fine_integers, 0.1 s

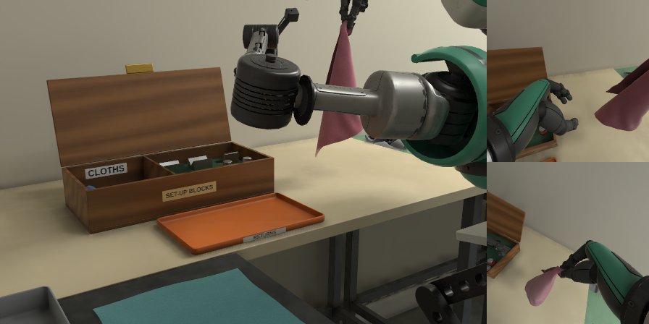R 554 -20 395, 0 21 -98, 100 0 0, 0, tips 15 41 126, 24 49 125, 8 51 126, -10 43 56, -22 42 51. L 547 193 235, 2 -62 -79, -100 -4 0, 40, tips 15 -19 124, 23 -75 126, 6 -74 125, -10 -40 66, -21 -39 60. Base. Camera -514 946 434, 82 -50 -27, -52 -85 -1
55385,-2008,39466,-21114,-21068,-2251,0,1531,4130,12595,2438,4949,12550,844,5107,12628,-1007,4275,5574,-2182,4168,5096,54681,19255,23475,18758,-18052,6478,4024,1506,-1914,12428,2328,-7454,12561,594,-7420,12498,-973,-3988,6579,-2100,-3922,5965,0,0,0

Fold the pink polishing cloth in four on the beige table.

55331,-2071,39710,-21308,-21300,-1950,0,1723,6398,11786,2092,3989,12155,571,4132,12097,-1010,4265,5570,-2123,4097,5125,54660,19433,22538,18295,-18118,6742,4058,1503,-1836,12427,2349,-7502,12524,595,-7501,12512,-976,-3979,6574,-2160,-3923,5982,-1,1,1
